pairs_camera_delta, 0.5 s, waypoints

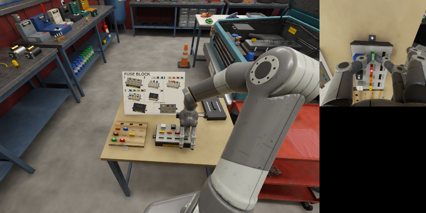R 152 149 875, 0 74 68, -6 68 -73, 6, tips 0 -14 173, 30 100 174, 0 15 178, -30 95 176. Camera 791, 0 -72 -70

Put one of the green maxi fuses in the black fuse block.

position x=-32 y=-27 z=-18 rotation rx=-0.3 ry=+0.0 rz=+0.0 grip=+6 thumb thumb_x=+0 thumb_y=-5 thumb_z=+1 index index_x=+0 index_y=+11 index_z=-7 middle middle_x=+0 middle_y=+2 middle_z=+0 ring ring_x=+0 ring_y=+15 ring_z=-8
